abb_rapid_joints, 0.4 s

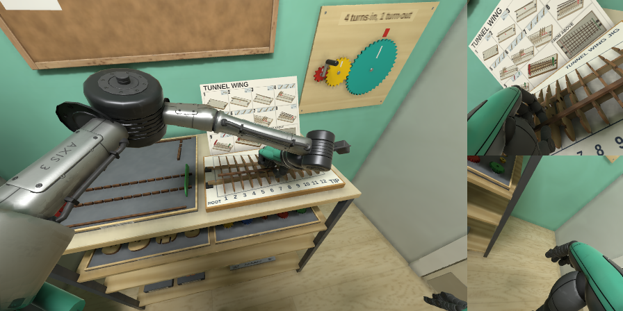R joints 85 111 -126 122 -164 17 -118, 301 -432 711, 0 0 -100, 100 0 0, 96, tips 15 -12 123, 21 106 124, 4 106 125, -13 107 122, -28 104 102. L joints 111 10 -109 95 62 -98 115, 532 15 921, 8 17 -98, -83 -53 -16, 0, tips 18 -36 106, 19 -53 108, 7 -45 64, -10 -43 58, -22 -42 52. Torso joints 221. Base. Head 15 30. Camera 154 24 1282, 74 23 -63, 26 -96 -4
T_ROB_R: MoveAbsJ [85.1,110.8,-126.3,122.2,-163.6,16.9,-118.0], vmax, fine, tool0;
T_ROB_R: g_MoveTo 96.0;
T_ROB_R: Set_thumb [15.0,-12.1,123.0];
T_ROB_R: Set_index [21.1,105.7,124.2];
T_ROB_R: Set_middle [4.0,106.3,125.3];
T_ROB_R: Set_ring [-12.5,106.7,121.6];
T_ROB_R: Set_little [-28.1,104.4,102.2];
T_ROB_L: MoveAbsJ [111.1,10.2,-109.0,94.8,61.6,-97.8,115.5], vmax, fine, tool0;
T_ROB_L: g_MoveTo 0.0;
T_ROB_L: Set_thumb [18.0,-36.5,106.0];
T_ROB_L: Set_index [19.5,-53.0,108.2];
T_ROB_L: Set_middle [6.7,-44.9,64.4];
T_ROB_L: Set_ring [-9.9,-42.5,57.6];
T_ROB_L: Set_little [-21.7,-41.5,51.8];
Set_torso [220.7];
Set_base [0.0,0.0,0.0];
Set_head [15.5,30.4];

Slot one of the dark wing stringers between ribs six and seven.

T_ROB_R: Set_thumb [14.9,-12.0,123.1];
T_ROB_R: Set_index [21.1,105.6,124.3];
T_ROB_R: Set_ring [-12.6,106.7,121.6];
T_ROB_L: MoveAbsJ [110.1,10.5,-109.6,95.1,60.4,-96.6,116.3], vmax, fine, tool0;
T_ROB_L: g_MoveTo 0.1;
T_ROB_L: Set_thumb [18.7,-40.3,104.2];
T_ROB_L: Set_index [19.6,-48.5,105.8];
T_ROB_L: Set_middle [6.6,-45.0,64.4];
T_ROB_L: Set_ring [-9.9,-42.7,57.6];
T_ROB_L: Set_little [-21.0,-40.6,52.4];
